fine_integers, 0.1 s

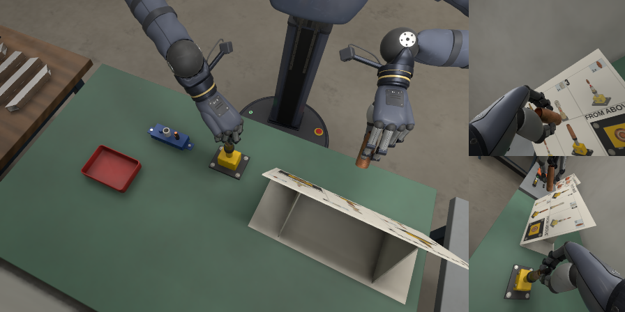R 535 -96 163, 0 -1 -100, 41 91 -1, 3, tips 14 37 124, 24 56 125, 6 53 125, -10 43 56, -22 42 51. L 520 218 244, 47 6 -88, -87 -12 -47, 20, tips 14 -27 124, 24 -63 125, 6 -61 125, -10 -43 56, -22 -42 51. Camera 909 49 830, -43 -15 -89, -33 94 0
53524,-9600,16277,6617,30690,-92,251,1442,3689,12421,2363,5564,12545,573,5316,12482,-1015,4345,5583,-2185,4163,5100,51952,21813,24391,-20605,18013,-4550,2001,1403,-2705,12392,2397,-6263,12494,579,-6150,12479,-967,-4270,5595,-2190,-4195,5097

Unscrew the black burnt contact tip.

53412,-9435,16356,2144,31315,-87,0,1607,4982,11943,2173,4743,12236,576,4983,12329,-1027,4375,5559,-2145,4163,5103,51900,21920,24414,-20611,18007,-4561,461,1644,-4513,11888,2233,-5328,12200,556,-5290,12080,-1017,-4226,5610,-2132,-4115,5174
